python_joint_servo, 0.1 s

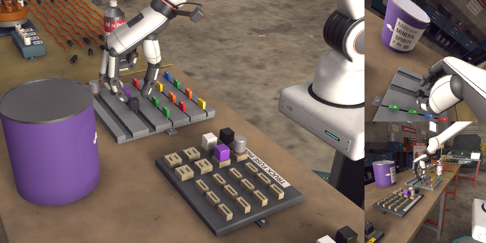R joints 15 6 115 -5 26 -10, 627 -125 47, -1 -1 -100, 97 -23 -1, 31, tips 22 41 177, 34 93 178, 9 92 178, -14 57 94, -30 56 84. Torso joints 372. Base. Camera 1001 734 532, -43 -74 -52, -87 50 2
arm.servo_j([0.257, 0.108, 2.005, -0.083, 0.450, -0.172])
arm.gripper.move(0.031)
arm.move_thumb(0.022, 0.041, 0.177)
arm.move_index(0.034, 0.093, 0.178)
arm.move_middle(0.009, 0.092, 0.178)
arm.move_ring(-0.014, 0.057, 0.094)
arm.move_little(-0.030, 0.056, 0.084)
torso.move(0.372)
base.move(0.000, 0.000, 0.000)

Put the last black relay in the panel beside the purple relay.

arm.servo_j([0.252, 0.118, 2.017, -0.113, 0.426, -0.114])
arm.move_thumb(0.022, 0.040, 0.177)
arm.move_middle(0.009, 0.093, 0.178)
arm.move_ring(-0.014, 0.056, 0.093)
arm.move_little(-0.030, 0.056, 0.085)
